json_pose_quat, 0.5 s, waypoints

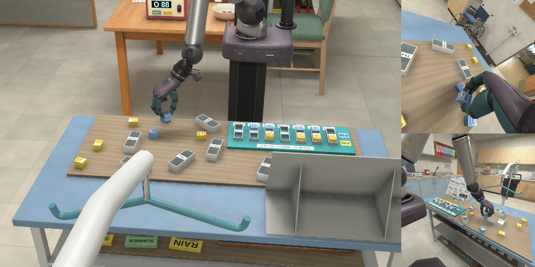R 453 -283 98, -1 -1 -100, 53 -85 0, 21, tips 15 28 124, 24 64 126, 6 65 125, -10 41 57, -22 41 52. Base. Camera 1992 23 1037, -83 -10 -55, -11 99 0
{"arm": {"position": [0.453, -0.283, 0.098], "rotation": [0.003, 0.961, 0.275, -0.004], "gripper": 0.021, "thumb": [0.015, 0.028, 0.124], "index": [0.024, 0.064, 0.126], "middle": [0.006, 0.065, 0.125], "ring": [-0.010, 0.041, 0.057], "little": [-0.022, 0.041, 0.052]}, "base": [0.000, 0.000, 0.000]}

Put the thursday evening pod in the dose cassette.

{"arm": {"position": [0.444, -0.147, 0.097], "rotation": [0.001, 0.775, 0.632, -0.002], "gripper": 0.006, "thumb": [0.016, 0.041, 0.121], "index": [0.023, 0.055, 0.123], "middle": [0.006, 0.060, 0.124], "ring": [-0.011, 0.043, 0.056], "little": [-0.021, 0.041, 0.051]}}
